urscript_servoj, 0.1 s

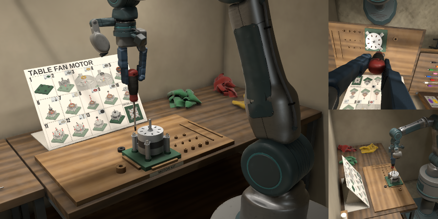R joints -13 11 91 0 76 22, 519 111 278, 2 1 -100, 16 99 1, 31. Torso joints 52. Base. Camera -441 611 579, 78 -51 -35, -56 -83 -2
servoj([-0.2216, 0.1977, 1.5868, 0.0037, 1.3313, 0.3865])
rq_move(167)
set_torso([0.052])
set_base([0.000, 0.000, 0.0000])

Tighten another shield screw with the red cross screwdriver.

servoj([-0.2206, 0.1794, 1.6115, 0.0085, 1.3259, -0.1655])
rq_move(192)
